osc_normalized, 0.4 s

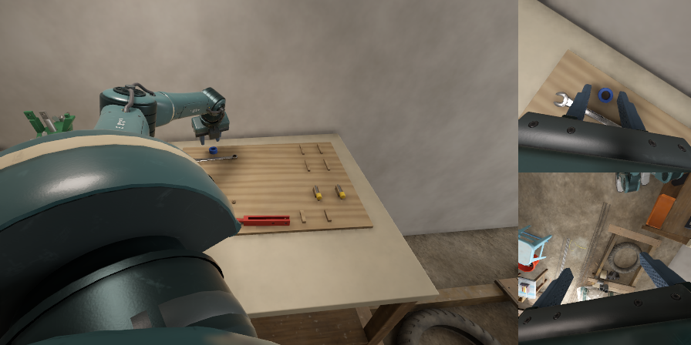R 357 -382 369, 0 0 -100, 0 100 0, 110. L 380 788 69, 9 47 -88, 98 -19 0, 44. Base. Head 54 40. Camera 79 69 556, 45 62 -64, 81 -58 0

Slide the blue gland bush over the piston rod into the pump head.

[0.000, 0.000, 0.000, 0.000, 0.000, 0.000, -1.00, 0.033, 0.000, -0.019, 0.018, -0.010, 0.018, 0.21, 0.000, 0.000, 0.000, 0.000, 0.000]
